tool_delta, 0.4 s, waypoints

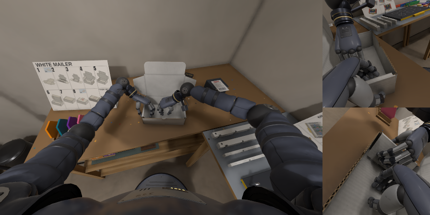R 27 568 399, 0 100 0, -100 0 3, 22, tips 15 29 124, 21 65 125, 4 66 125, -12 66 122, -27 68 110. L -96 542 369, 7 88 -47, -100 7 -1, 39, tips 15 -24 123, 21 -76 125, 4 -80 125, -12 -79 122, -28 -78 109. Base. Head 1 52. Camera 585, 0 79 62, 100 0 0

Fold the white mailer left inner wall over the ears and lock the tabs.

R501499514501501500499t500503499i500504500m500500501r500499500l500499500 L497504501497504499489t500493500i500506500m500505500r500502500l500500500 B500500500
